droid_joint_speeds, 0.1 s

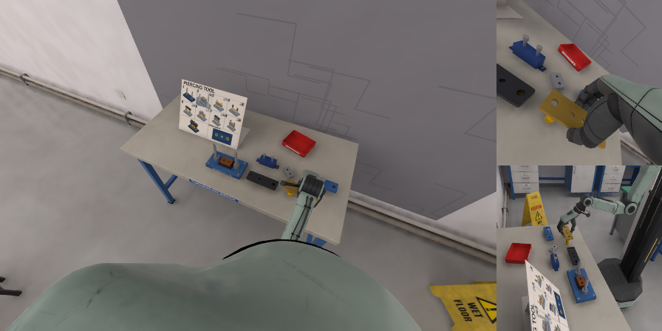R joints -2 6 99 1 -68 -2, 622 44 881, 0 0 -100, 100 7 0, 48, tips 20 22 149, 30 89 150, 9 89 150, -13 51 67. Torso joints 742. Base. Camera 95 36 1713, 51 29 -81, 49 -87 0

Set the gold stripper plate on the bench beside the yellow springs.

[0.01, -0.01, -0.11, 0.01, 0.12, -0.01, 0.72, 0.000, 0.000, 0.000, 0.000, 0.000, 0.000, 0.000, 0.000, 0.000, 0.000, 0.000, 0.000, 0.000, 0.000, 0.000, 0.00]
